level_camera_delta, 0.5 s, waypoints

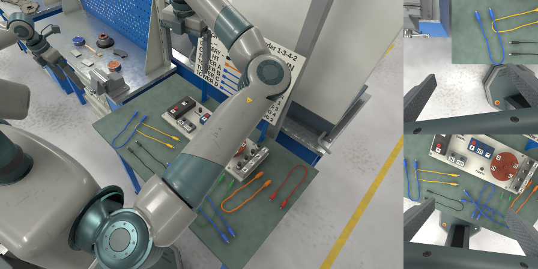R -46 502 684, 0 100 0, 87 0 -50, 128. L -543 687 801, 22 97 7, 81 -14 -58, 128. Base. Camera 1005, 0 80 61, 100 -1 0

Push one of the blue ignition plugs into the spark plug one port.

R490504497501507509500 L653499488525537498500 B500500500
